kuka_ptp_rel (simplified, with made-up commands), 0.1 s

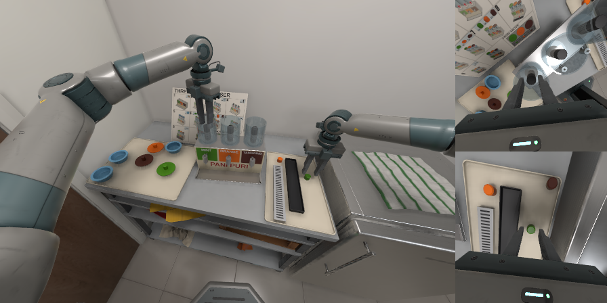R joints 98 54 -111 101 -88 76 -124, 599 -355 49, 0 0 -100, -16 -99 0, 41. L joints 99 22 -83 78 -85 102 -160, 685 111 241, 0 0 -100, -61 -79 -1, 38. Torso joints 630. Base. Head 2 42. Camera 140 2 581, 74 3 -67, 4 -100 0

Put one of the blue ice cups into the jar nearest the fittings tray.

R: PTP_REL {A1 -0.05, A2 -0.03, A3 -0.02, A4 0.00, A5 -0.05, A6 -0.04, A7 0.04}
L: PTP_REL {A1 1.67, A2 0.68, A3 -0.92, A4 -1.54, A5 1.46, A6 0.04, A7 0.38}
L: GRIP(41.7)
